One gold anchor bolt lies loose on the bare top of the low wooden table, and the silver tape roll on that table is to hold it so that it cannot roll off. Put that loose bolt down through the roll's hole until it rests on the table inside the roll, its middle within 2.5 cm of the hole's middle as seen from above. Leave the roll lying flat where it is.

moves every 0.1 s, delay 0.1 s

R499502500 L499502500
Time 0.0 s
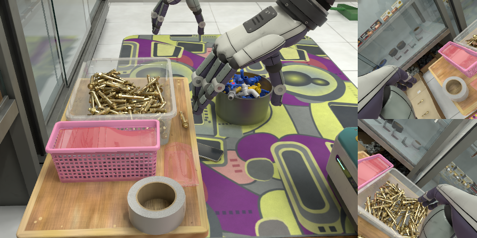C534 R499581472500600500400500495093t515490622i521603619m504605623r487605619l472601598e570542541 L520565362500600500600500505093t515510622i521397619m504395623r487394619l472399598e612557340

Lm500501500
Li498500500m500515501r500508502l500502501
Li496500500m500539494r500536501l501519507
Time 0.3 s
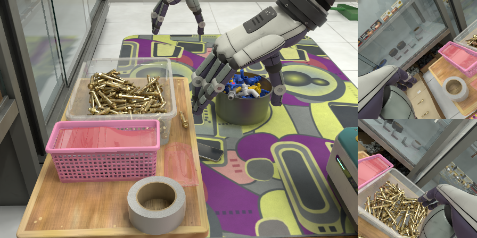C534 R499581472500600500400500495093t515490622i521603619m504605623r487605619l472601598e570542541 L520565362500600500600500505093t515510622i521397619m504396623r487395619l472399598e612557340

Li495500500m501558477r501558485l504543503
Lm502552466r503562465l509561482
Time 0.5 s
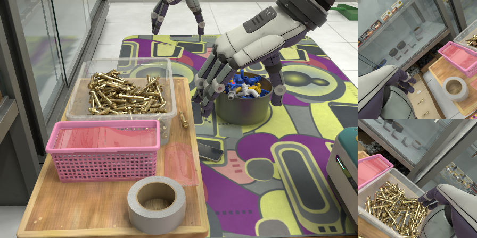C534 R499581472500600500400500495093t515490622i521603619m504605623r487605619l472601598e570542541 L520565362500600500600500505086t515510622i519397619m504421622r487416622l472409603e612557340

Lm502531470r504540462l509549468
Li499500500r503517471l507527470
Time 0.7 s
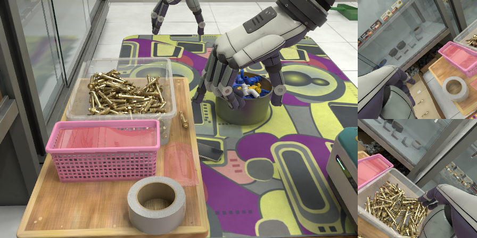C534 R499581472500600500400500495093t515490622i521603619m504605623r487605619l472601598e570542541 L520565362500600500600500505068t515510622i516397619m505457599r490459600l477452596e612557340

Lm501503493l503508483
hold
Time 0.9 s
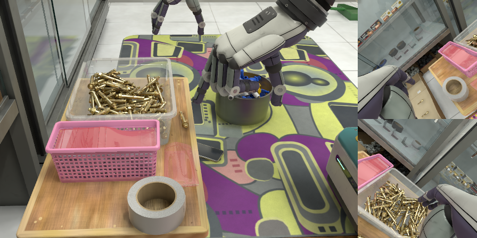C534 R499581472500600500400500495093t515490622i521603619m504605623r487605619l472601598e570542541 L520565362500600500600500505065t515510622i516397619m506463589r491468583l481466575e612557340

L499505508t500496500i500503501r500501497l501501497
L499512520500499501500t500492500i500506502
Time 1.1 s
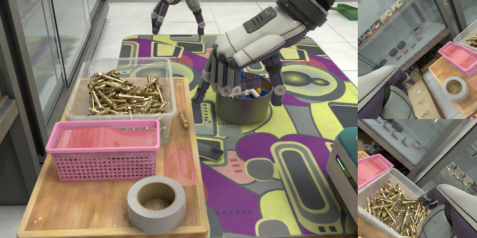C534 R499581472500600500400500495093t515490622i521603619m504605623r487605619l472601598e570542541 L520565362500600500600500505065t515510622i516397619m506463587r491468580l481467572e612557340

L499518531500498501500t500490500i500509503l501500499
L499522538500498501500t500489500i499510503
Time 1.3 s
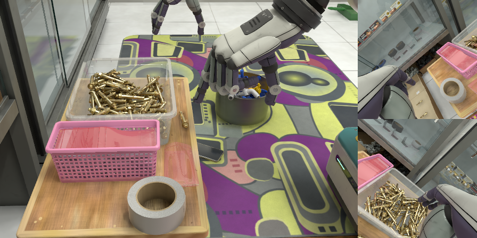C534 R499581472500600500400500495093t515490622i521603619m504605623r487605619l472601598e570542541 L520568368499600500600501506057t515505622i516401620m507463587r491469579l481468571e612559342

L499523541500498502500t500489500i499511502
L500522542500498502500t500489500i500511502
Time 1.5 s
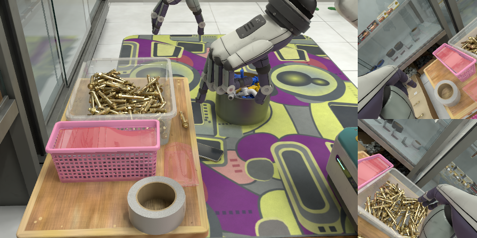C534 R499581472500600500400500495093t515490622i521603619m504605623r487605619l472601598e570542541 L520573376498600500600502508048t515498622i515407622m507463587r491469579l482468571e612562347

L500522542t500490500i500511501
L500522542500498501500t500493500i500510501
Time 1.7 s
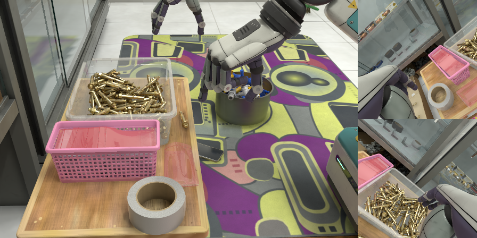C534 R499581472500600500400500495093t515490622i521603619m504605623r487605619l472601598e570542541 L520577386497600500600503509038t515492622i515414623m507463587r491469579l482468571e611566353

L501522542500498502500t500494500i500510500
L501523542500498502500t500496500i500510500
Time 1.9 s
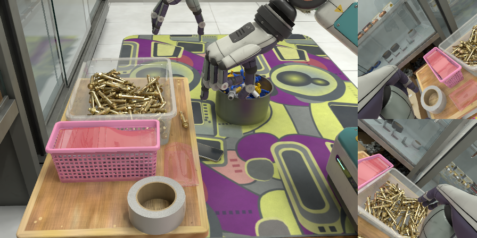C534 R499581472500600500400500495093t515490622i521603619m504605623r487605619l472601598e570542541 L520582395496600500599504511030t515487622i515420623m507463587r491469579l482468571e611569359

L500523542500498502500t500495500
L500523542t500494500i500506500
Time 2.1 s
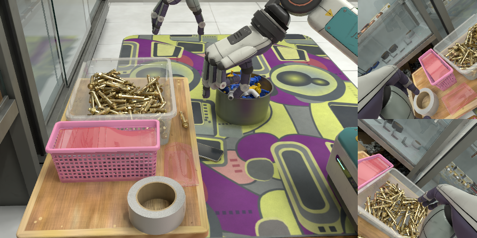C534 R499581472500600500400500495093t515490622i521603619m504605623r487605619l472601598e570542541 L520586404494600499599506512024t515484622i515426623m507463587r491469579l482468571e611572365

L500523541500498501500t500492500i500506500
L500522541500498502500t500492500e500506526
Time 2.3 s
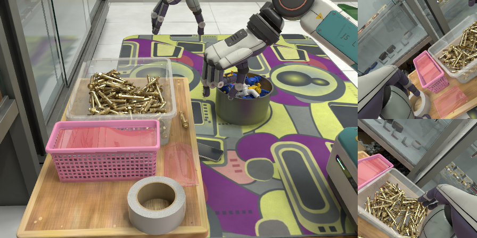C534 R499581472500600500400500495093t515490622i521603619m504605623r487605619l472601598e570542541 L520591413493600499599507513019t515481622i515430623m507463587r491469579l482468571e611574372

L500523542500498502500t500495500e493502516
L499523541500498502500t500496500e485499509
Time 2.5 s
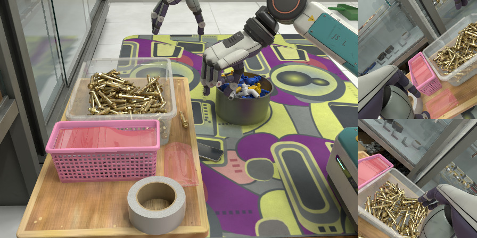C534 R499581472500600500400500495093t515490622i521603619m504605623r487605619l472601598e570542541 L520596422492600499599508515013t515476622i515433623m507463587r491469579l482468571e611575378

L498524541500498501500t500499499i500502499e479496506
L497525540500498501500t501494498i501507499m500501498r500500498l501500499e481497513
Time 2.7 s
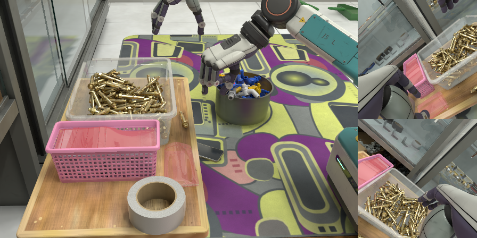C534 R499581472500600500400500495093t515490622i521603619m504605623r487605619l472601598e570542541 L519600431491600498598510516011t515474622i515433623m507463587r491469579l482468571e608575381

L496525539500498502500t500498500i500499500m500501500r500500499l501500500e489500524
L496526540t500496499i500500501e495501531
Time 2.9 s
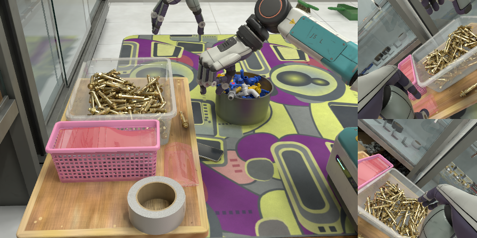C534 R499581472500600500400500495093t515490622i521603619m504605623r487605619l472601598e570542541 L518606440490599498598511518006t516472621i516437622m507464586r491469578l482468570e603574383

L493527539500499501500t500489497i501508498m500501497r500501497l501500498e494499532
L491528536t502481493i503519495m500502496r500501496l501501496
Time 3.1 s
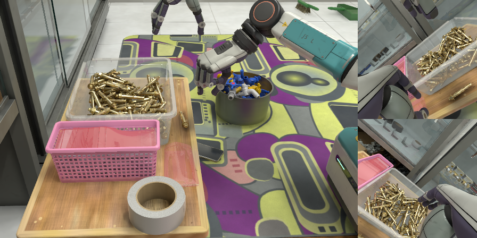C534 R499581472500600500400500495093t515490622i521603619m504605623r487605619l472601598e570542541 L517611449489599497598512519005t516470621i516435623m507464587r491469578l482468570e601574390

L489527530t501485495i502516496m500502496r500501496l502501496
L488524522t499509503i498489502m500499503r500499502l500499502e488495518
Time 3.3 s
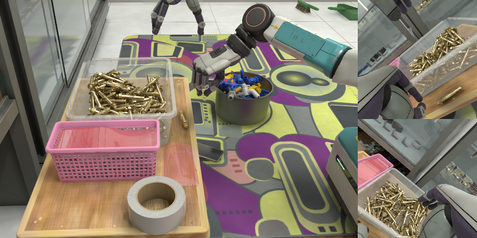C534 R499581472500600500400500495093t515490622i521603619m504605623r487605619l472601598e570542541 L515617456489599497597512519000t516459618i517447620m507465584r492469575l482469567e599574398

L491517512i498486503m500499503l500499502e489495507
L496508504
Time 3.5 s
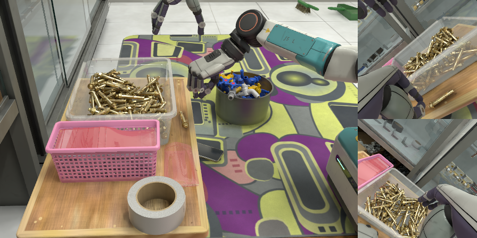C534 R499581472500600500400500495093t515490622i521603619m504605623r487605619l472601598e570542541 L512622460488599497597512519000t516463619i516442621m507465585r492469576l482468568e596572403

L499502501m500499501l500499502
Ll500500502
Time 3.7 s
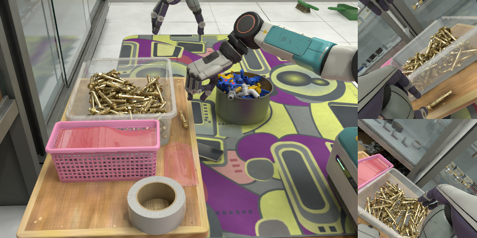C534 R499581472500600500400500495093t515490622i521603619m504605623r487605619l472601598e570542541 L512622461488599497597512519004t515469621i515435623m507465586r491468578l482468569e594572403

hold
Ll500500501
hold
L499503500
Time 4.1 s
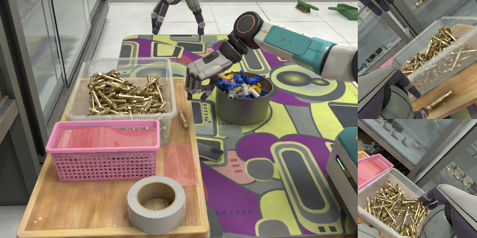C534 R499581472500600500400500495093t515490622i521603619m504605623r487605619l472601598e570542541 L512622461488599497597512519007t515471622i515434623m507464587r491468578l482468570e594572403

hold
L499503500
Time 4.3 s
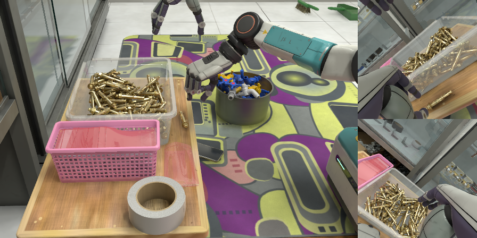C534 R499581472500600500400500495093t515490622i521603619m504605623r487605619l472601598e570542541 L512623461488599497597512519007t515471622i515434623m507464587r491468578l482468570e594572403

hold
hold
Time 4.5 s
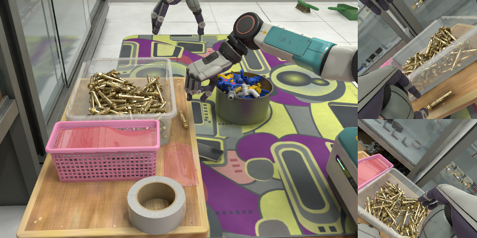C534 R499581472500600500400500495093t515490622i521603619m504605623r487605619l472601598e570542541 L512623461488599497597512519007t515471622i515434623m507464587r491468578l482468570e594572403

L496513499500500502500e492498494
L492525498500501503500e487496494
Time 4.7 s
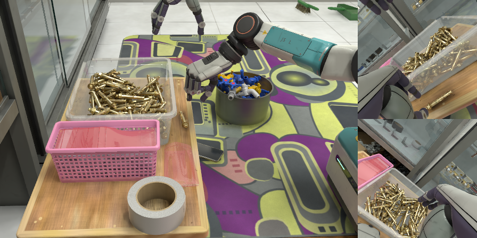C534 R499581472500600500400500495093t515490622i521603619m504605623r487605619l472601598e570542541 L511623461488599498597512519007t515471622i515434623m507464587r491468578l482468570e594572403

L488533497500501503500e484494497
L488534498500501503500e482491502
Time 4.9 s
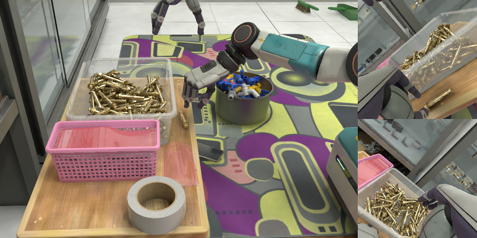C534 R499581472500600500400500495093t515490622i521603619m504605623r487605619l472601598e570542541 L509630460485599497597515519007t515471622i515434623m507464587r491468578l482468570e591571402

L489529498e483491503
L492520498e486492503
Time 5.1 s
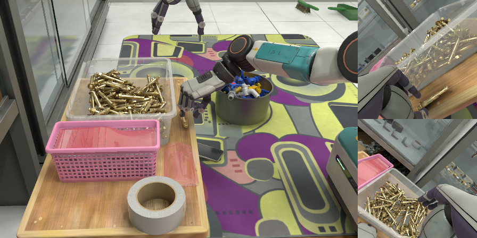C534 R499581472500600500400500495093t515490622i521603619m504605623r487605619l472601598e570542541 L507637460483599497597517518007t515471622i515434623m507464587r491468578l482468570e587569403

L495511499e492496501
hold
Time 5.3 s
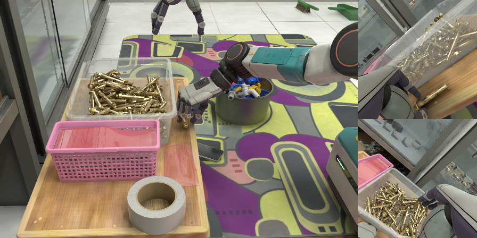C534 R499581472500600500400500495093t515490622i521603619m504605623r487605619l472601598e570542541 L505640459483599497597517518007t515471622i515434623m507464587r491468578l482468570e584567404

hold
hold
hold
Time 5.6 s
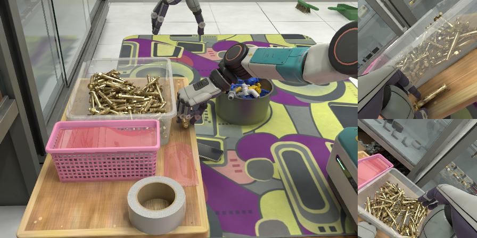C534 R499581472500600500400500495093t515490622i521603619m504605623r487605619l472601598e570542541 L505640459483599497597517518007t515471622i515434623m507464587r491468578l482468570e583566404

L498504500500500499500
L497506500500500498500e494497500
L496506500501500497500e491495500
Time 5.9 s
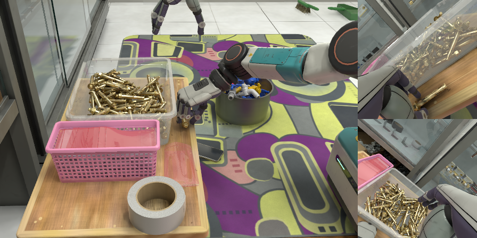C534 R499581472500600500400500495093t515490622i521603619m504605623r487605619l472601598e570542541 L505640459484599497597517518007t515471622i515434623m507464587r491468578l482468570e583566404

L496507499501500497500e492495500
L500502499500500500500e503503498
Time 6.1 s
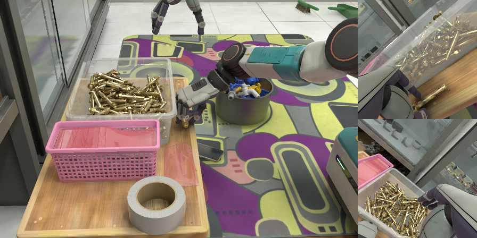C534 R499581472500600500400500495093t515490622i521603619m504605623r487605619l472601598e570542541 L504641459486599498597515518007t514471621i515434623m507464587r491468578l482468570e581565404

Lt502500501
L501502500
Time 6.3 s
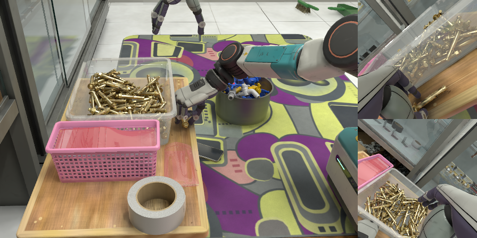C534 R499581472500600500400500495093t515490622i521603619m504605623r487605619l472601598e570542541 L504641459486599498597514518007t515471621i515434623m507464587r491468578l482468570e581565404

hold
hold
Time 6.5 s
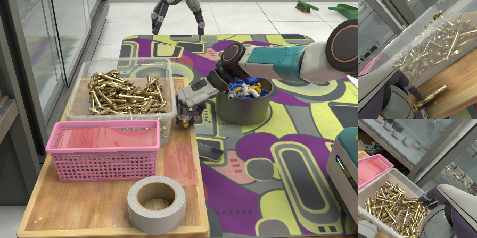C534 R499581472500600500400500495093t515490622i521603619m504605623r487605619l472601598e570542541 L504641459486599498597515518007t515471622i515434623m507464587r491468578l482468570e581565404

hold
L500505500500500496500t500497500i500504499
L499508500501500495500t500495500i501505499e494497500
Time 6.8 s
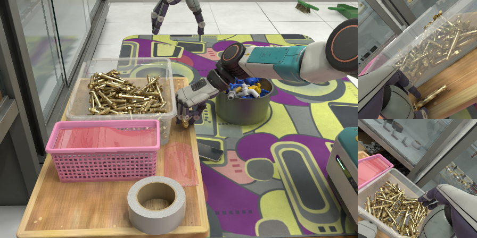C534 R499581472500600500400500495093t515490622i521603619m504605623r487605619l472601598e570542541 L504641459486599498597515518007t515471622i515434623m507464587r491468578l482468570e581565404

L499508500501499496500i500503499e492496499
L499509498500499497500t501496500i500498500e494497499
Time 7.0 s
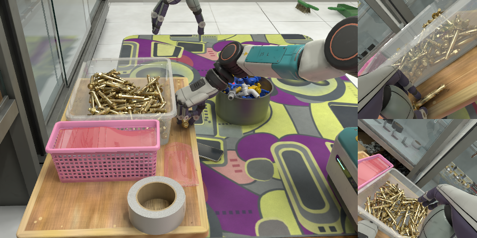C534 R499581472500600500400500495093t515490622i521603619m504605623r487605619l472601598e570542541 L504641460489599499598511518003t514469622i516437622m507464587r491468578l482468570e580564404

Lt501497501
Lt502496500i500496501
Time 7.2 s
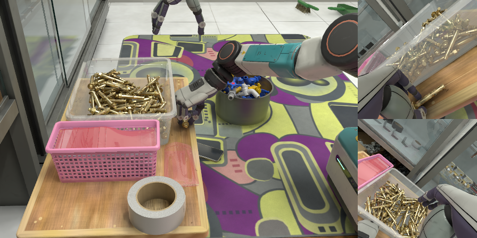C534 R499581472500600500400500495093t515490622i521603619m504605623r487605619l472601598e570542541 L505641460491600499598509519001t513467622i516438622m507464587r491468578l482468570e579563404

Li499493501
Lt501497501
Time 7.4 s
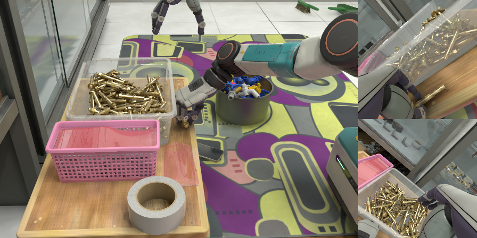C534 R499581472500600500400500495093t515490622i521603619m504605623r487605619l472601598e570542541 L504641460492600499598508519000t514464622i516435622m507464587r491468578l482468570e578563404

Lt501498501
Li500498500
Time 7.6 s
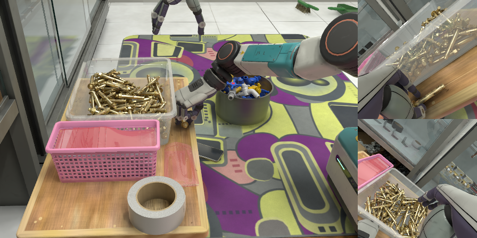C534 R499581472500600500400500495093t515490622i521603619m504605623r487605619l472601598e570542541 L504641460492600499598508519000t515462621i515431623m507464587r491468578l482468570e578563404

Lt500498501
hold
